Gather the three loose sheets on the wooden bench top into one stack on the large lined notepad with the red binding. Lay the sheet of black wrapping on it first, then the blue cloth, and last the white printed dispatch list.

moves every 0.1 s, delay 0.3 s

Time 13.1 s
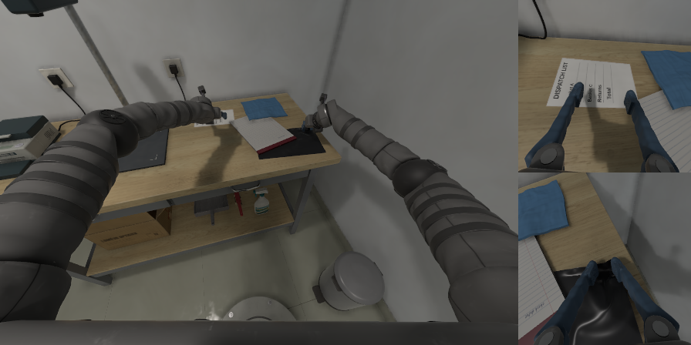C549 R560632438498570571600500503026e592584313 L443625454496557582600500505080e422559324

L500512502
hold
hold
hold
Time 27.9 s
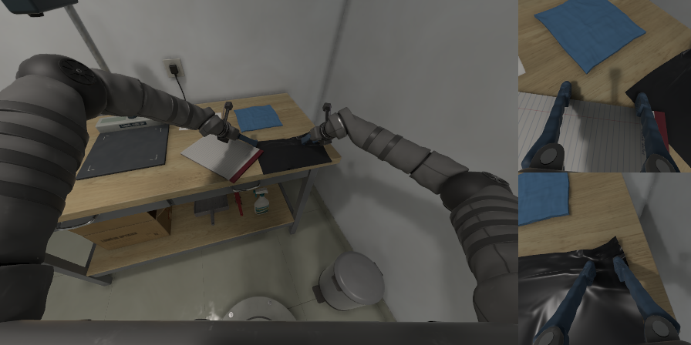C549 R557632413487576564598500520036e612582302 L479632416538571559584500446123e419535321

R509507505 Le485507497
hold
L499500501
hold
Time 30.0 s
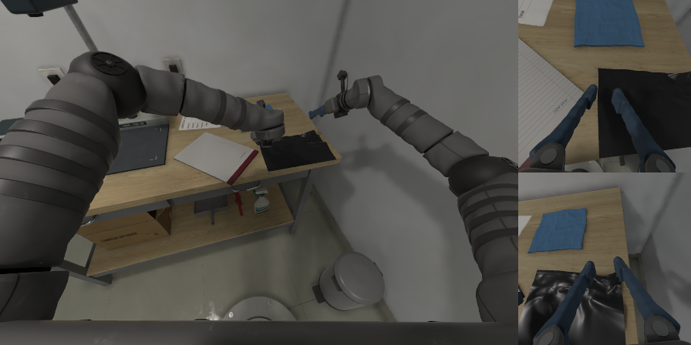C549 R561606425473567569593500536036e612574305 L506621396495575566600499508030e438535323

L502523505500498500500
L500519504
L500512501
hold
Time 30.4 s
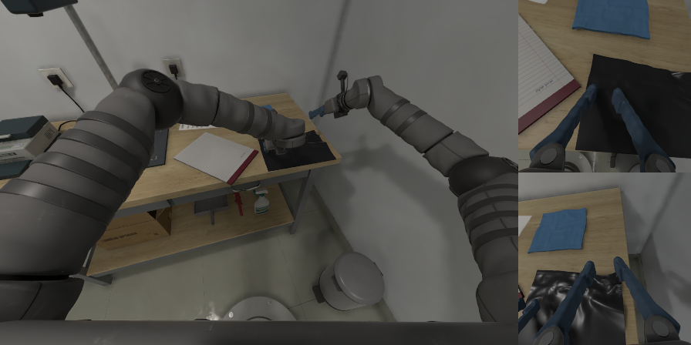C549 R561606425473567569593500536036e613574304 L512629395487576564598500520030e452541323

hold
L500504500
hold
hold
hold
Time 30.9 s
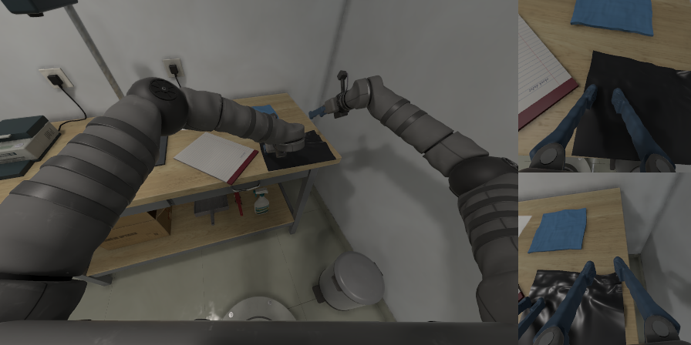C549 R561606425473567569593500536036e613574305 L512632396486575564598500521030e453544324

L500504499500500500495
L500504499500500500490
hold
L500504498499500500490
L500504498499500500490
L499504498499501500490
L499504497500501500490
L499504497500500500490e501498499
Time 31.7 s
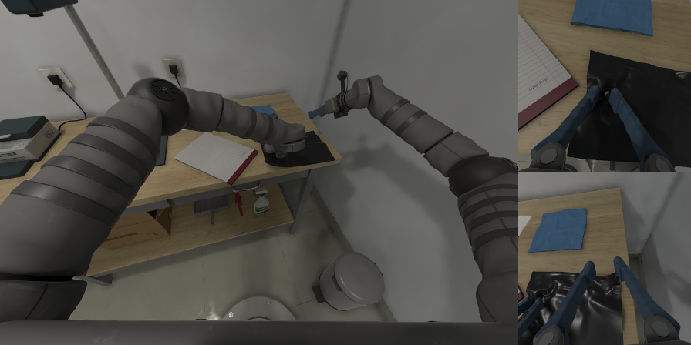C549 R561606425473567569593500536036e613574304 L512632395486575564598500521020e454544324

L500503497500500500494
L500503497499500500495
L500503498
L500502498
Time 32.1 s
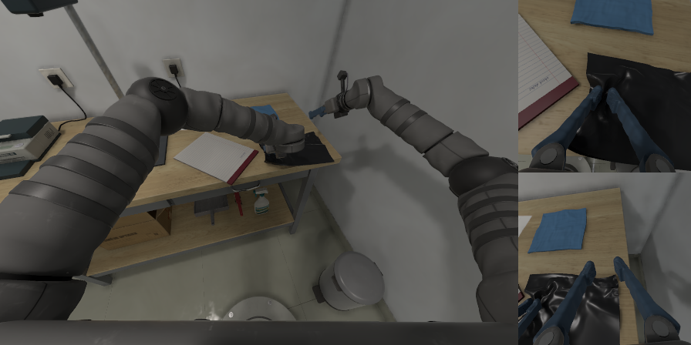C549 R561606425473567569593500536036e613574304 L512632395487575565598500521010e453544324

L500495499
L500487500
L500474502
L499464503
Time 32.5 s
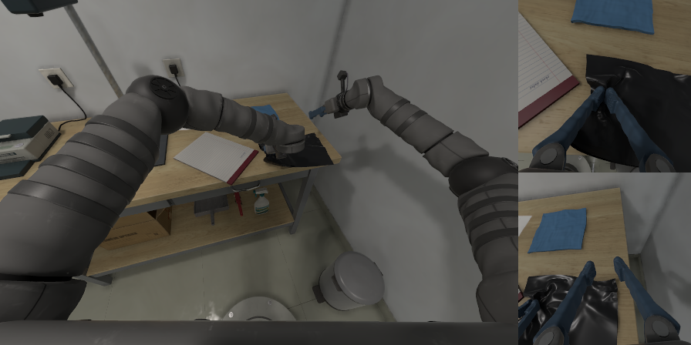C549 R561606425473567569593500536036e613574304 L512633394486575564598500521001e454543323

L498457503
L497454503
L496453501
L494455500
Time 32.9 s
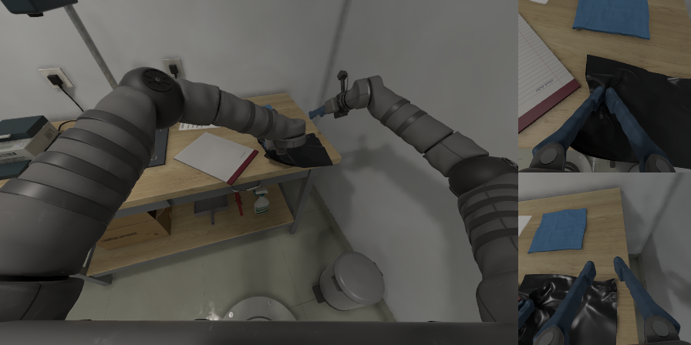C549 R561606425473567569593500536036e613574304 L512626395487576564598500521001e453539323

L495463499
L495472500
L497484500
hold
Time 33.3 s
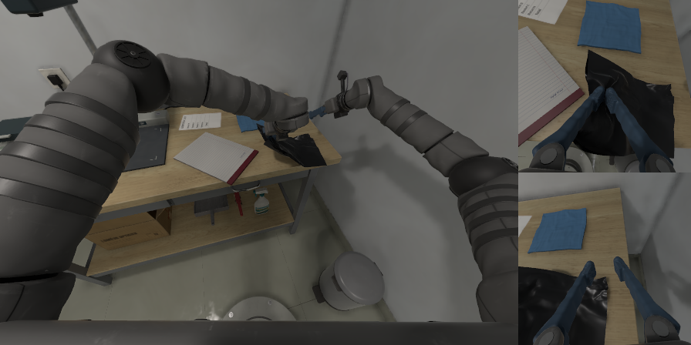C549 R561606425473567569593500536036e613574304 L511611395487576564598500520001e449530321

hold
hold
hold
hold
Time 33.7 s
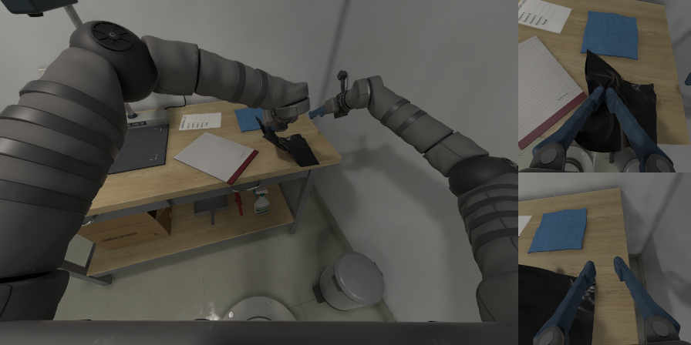C549 R561606425473567569593500536036e613574304 L510604395487576564598500520001e448526320

hold
hold
hold
L492500496
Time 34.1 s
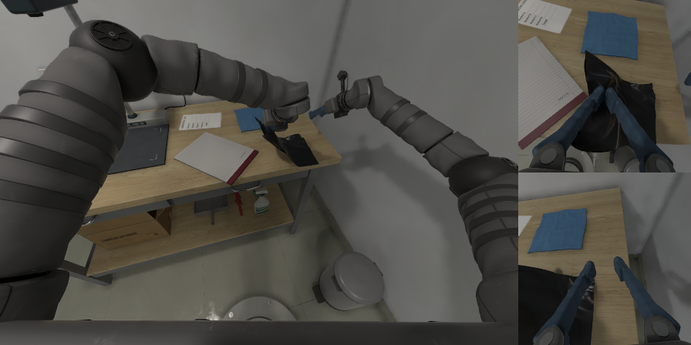C549 R561606425473567569593500536036e613574304 L510604395487576564598500521001e448526320

L483500491500499500500
L469500485500498500500
L458500480500497500500
L450500475500496500500
L445500472500495500500e456480490
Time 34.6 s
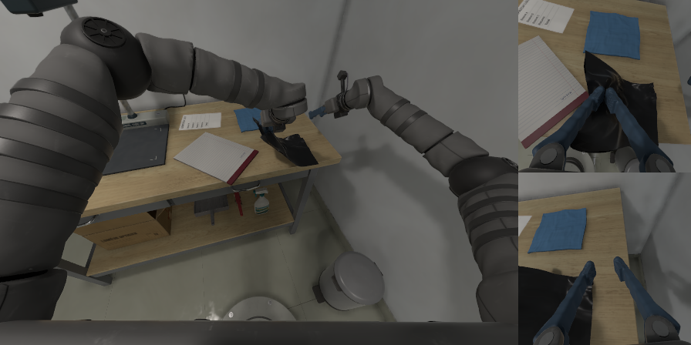C549 R561606425473567569593500536036e613574304 L507604393486576564598500521001e446525320

L442500471500495500500
L441500472499495500500
L440502476499499501500
L439504483499503501500
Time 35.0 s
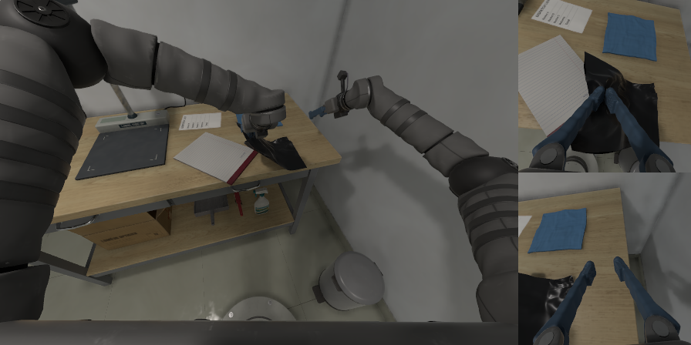C549 R561606425473567569593500536036e613574304 L491604386484575564597499525001e433520318

L438508492500509501500
L439510502500514500500e429508475
L442513511500519500500
L447515517499522500500e430526471
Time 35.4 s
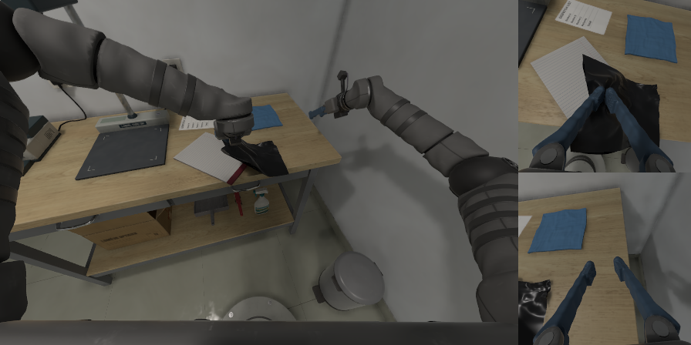C549 R561606425473567569593500536036e613574304 L471605379484575564597500525001e415516313

L453516522499523500500e433539472
L459517526500524500500e441546474
L465516530501524500500e453544478
L470518532501524500500e466540483
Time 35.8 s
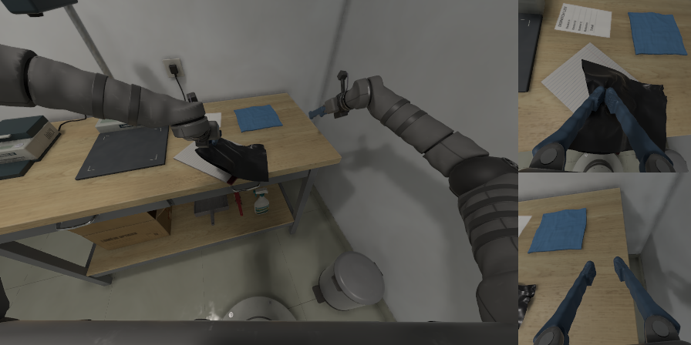C549 R561606425473567569593500536036e613574304 L453609382497576565600500504001e392520305

L474519533500524500500e479532490
L477520533500524500500e489525496
L479522531501522500500e496521502
L482524528502519499500e501521506
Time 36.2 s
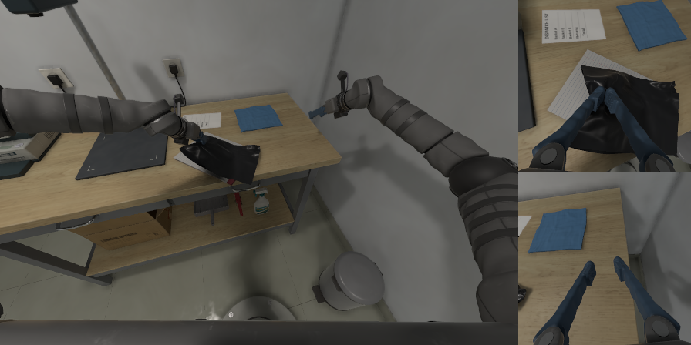C549 R561606425473567569593500536036e613574304 L442615392514576563597500478001e376534298

L485527521502513499500
L489527514
L494526506
L497522502
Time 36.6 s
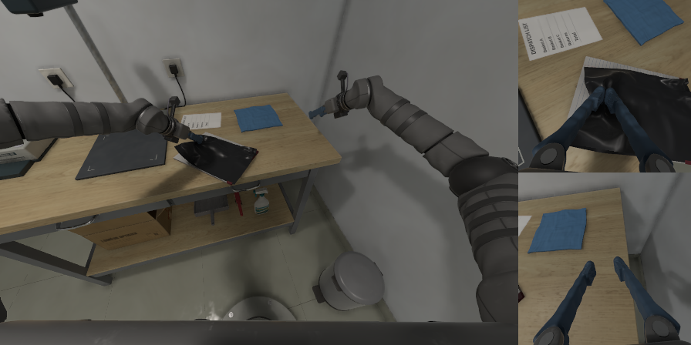C549 R561606425473567569593500536036e613574304 L435623402530576558589500454001e374543299

L499515500
hold
hold
hold
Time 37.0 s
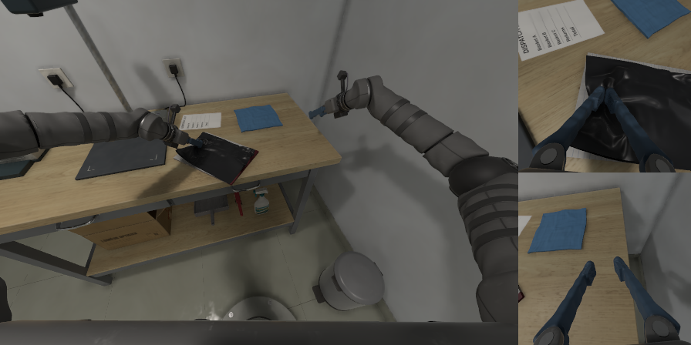C549 R561606425473567569593500536036e613574304 L433630404532575557587500452001e374547300

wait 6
R491502504501499500500 L499503500499500501517
R482505509501498500500 L498503501499500501532
R467509516502497501500 L496503502
R456512521503497502500 L494503502
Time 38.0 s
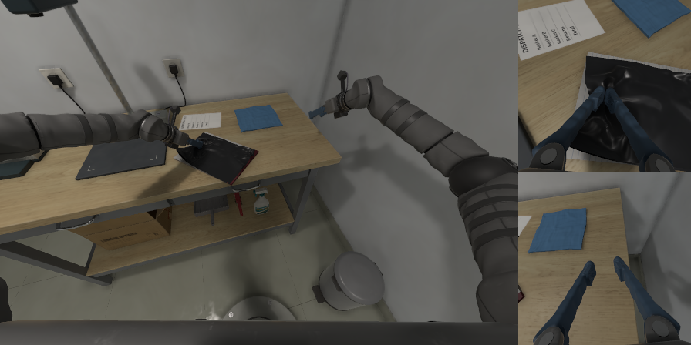C549 R561606425473567569593500536036e613574304 L433631404532575558588500452001e374548300

R447515525504496502500 L494504502
R442516527505496502500 L493502502
R440516528505495502500 L493494501
R441516528505495502500 L495481499
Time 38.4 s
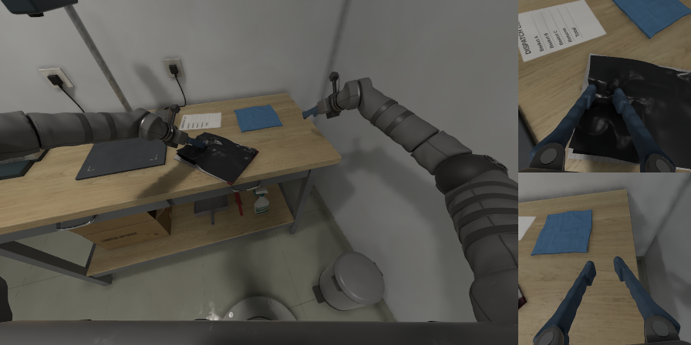C549 R553609429470565570592500539036e606576308 L432630405532575558587500451033e374548300

R445519527505496502500 L501462499
R452523525505497502500 L509450501501499500503
R464530523 L525457512501496499500
R476535520 L542473522501493499500e532479525
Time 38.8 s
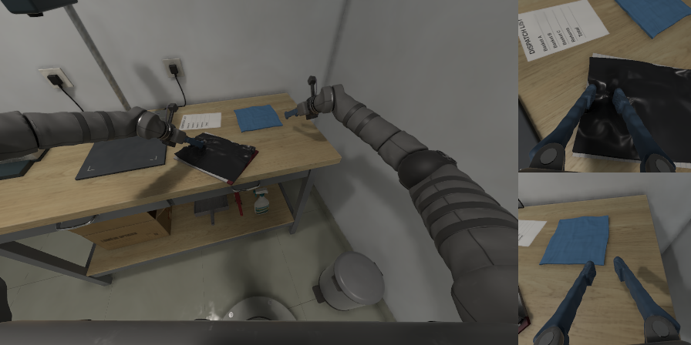C549 R534614438465561571590501544036e590579315 L430629405532576557588500452033e374548299

R486534516501500500500 L556490531501492499500
R493530511 L562499535502491500500
R497523506 L563503536502491500500
R499518503 L564504537502490500500
